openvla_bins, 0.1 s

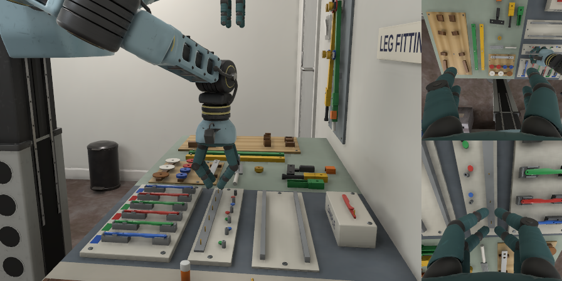R 12 84 864, 1 97 23, -99 -3 16, 8, tips 19 -12 131, 19 12 131, -19 12 131, -19 -12 131. L 59 -309 1041, 1 97 23, -13 23 -97, 112, tips 19 66 131, 19 -66 131, -19 -66 131, -19 66 131. Base. Camera 316, -1 -97 -23

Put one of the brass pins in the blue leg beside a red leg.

128 130 129 128 128 128 18 128 128 128 128 128 128 128 128 128 128 128 128 128 128 128 128 128 128 255 128 128 128 128 128 128 128 128 128 128 128 128 128 128 128
